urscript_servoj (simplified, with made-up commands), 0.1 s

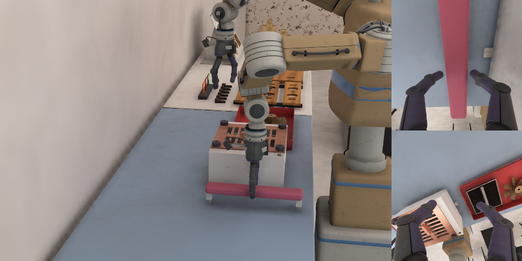R joints 119 14 -126 80 -66 32 -88, 461 -207 1017, 0 0 -100, -46 -89 0, 80, tips 0 -49 146, 0 48 146. L joints 96 27 -126 113 -58 -8 -98, 322 229 839, -1 0 -100, 0 -100 0, 54, tips 0 35 146, 0 -35 147. Torso joints 535. Base. Camera 226 1775 1576, 16 -93 -35, -99 -17 0
right: servoj([2.0745, 0.2384, -2.2031, 1.3995, -1.1469, 0.5509, -1.5305])
right: rq_move(93)
right: set_thumb([0.000, -0.049, 0.146])
right: set_index([0.000, 0.048, 0.146])
left: servoj([1.6728, 0.4730, -2.1915, 1.9739, -1.0046, -0.1420, -1.7111])
left: rq_move(147)
left: set_thumb([0.000, 0.035, 0.146])
left: set_index([0.000, -0.035, 0.147])
set_torso([0.535])
set_base([0.000, 0.000, 0.0000])

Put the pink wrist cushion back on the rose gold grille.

right: rq_move(92)
right: set_index([0.000, 0.048, 0.147])
left: servoj([1.6549, 0.4713, -2.1967, 1.9605, -0.9933, -0.1567, -1.7226])
left: rq_move(183)
left: set_thumb([0.000, 0.023, 0.146])
left: set_index([0.000, -0.023, 0.147])
